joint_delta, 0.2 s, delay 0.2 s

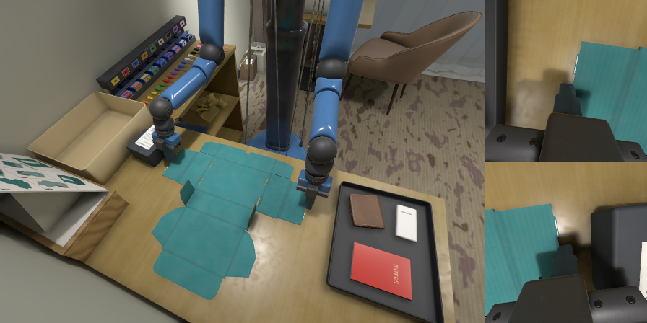R joints 10 8 83 -2 -76 -7, 540 -300 837, 26 -7 -96, -5 -100 6, 0. L joints 5 12 78 -2 -75 -8, 568 263 836, 26 5 -96, -5 -100 -7, 0. Torso joints 769. Base. Camera 927 215 1543, -53 -26 -81, -34 94 -8

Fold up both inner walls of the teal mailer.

R490498571522430512500 L493501566528428509500 B500500500
